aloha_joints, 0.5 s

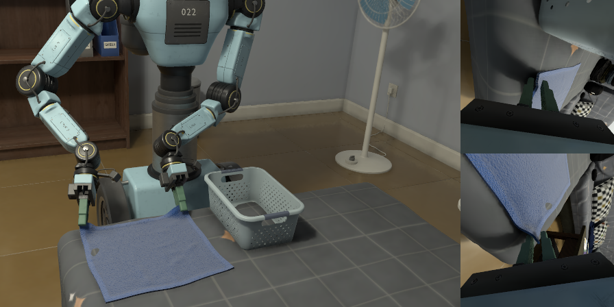R joints -14 42 -30 94 -34 -38 -1, 373 -382 38, 77 -22 -61, 58 -16 80, 16. L joints 8 -12 -59 64 -44 -60 167, 368 -98 32, 71 1 -71, 71 0 71, 16. Torso joints 69. Camera 1609 -539 761, -83 39 -38, 40 91 6
[0.136, -0.210, -1.029, 1.110, -0.771, -1.056, 2.910, 0.14, -0.238, 0.729, -0.519, 1.645, -0.595, -0.663, -0.020, 0.14, 0.069]

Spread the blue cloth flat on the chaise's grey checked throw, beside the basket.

[0.102, -0.152, -1.145, 1.222, -0.749, -1.158, 2.958, 0.14, -0.354, 0.740, -0.493, 1.743, -0.667, -0.705, 0.025, 0.14, 0.070]
